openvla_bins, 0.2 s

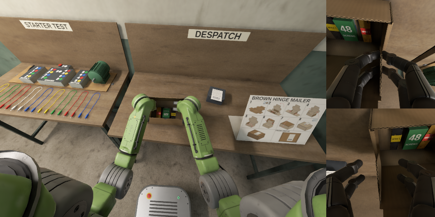R 127 -10 782, 5 -1 100, -99 -9 5, 72, tips 18 -44 147, 18 44 147, -18 44 147, -18 -44 147. L -86 -19 789, 1 -1 100, -100 1 1, 0, tips 19 6 145, 18 -6 145, -18 -6 146, -18 6 145. Base. Camera 1556, 0 -61 -80

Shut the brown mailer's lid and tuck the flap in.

128 127 127 128 128 128 147 128 128 128 128 128 128 128 128 128 128 128 128 128 128 128 128 128 128 0 128 128 128 128 128 128 128 128 127 128 128 128 128 128 128
